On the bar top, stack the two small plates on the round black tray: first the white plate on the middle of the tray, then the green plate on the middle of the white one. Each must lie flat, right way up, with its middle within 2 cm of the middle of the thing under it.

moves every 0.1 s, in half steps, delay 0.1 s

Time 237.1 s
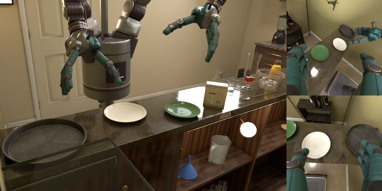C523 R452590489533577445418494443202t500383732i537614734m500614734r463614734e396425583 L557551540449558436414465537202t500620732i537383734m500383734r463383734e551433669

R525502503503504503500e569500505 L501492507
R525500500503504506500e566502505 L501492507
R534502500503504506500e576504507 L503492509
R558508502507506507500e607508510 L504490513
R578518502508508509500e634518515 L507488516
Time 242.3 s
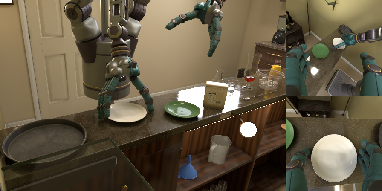C523 R489619487518586452413491451202t500384732i537614734m500614734r463614734e467447585 L560546546449558436414465538202t500620732i537383734m500383734r463383734e549431674

Rt500512500i500488500m500488500r500488500e507508499
Rt500510500i500488500m500488500r500501500
Rt500505500i500488500m500488500
Rt500494500i500488500m500488500
Rt500498501i500501500m500501500r500495500
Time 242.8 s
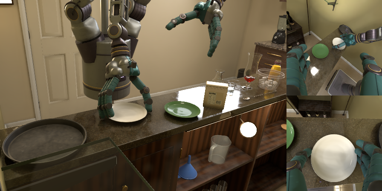C523 R489619487518586452413491451170t500395732i537593735m500593735r463609734e467447585 L560546546449558436414465538202t500620732i537383734m500383734r463383734e549431674

Rt500509502i500499501m500499501r500488501
Rt500518503i500496501m500496501r500486502
Rt500518503i500492501m500492501r500489502
Rt500517502i500493500m500493500r500487502
Rr500484502
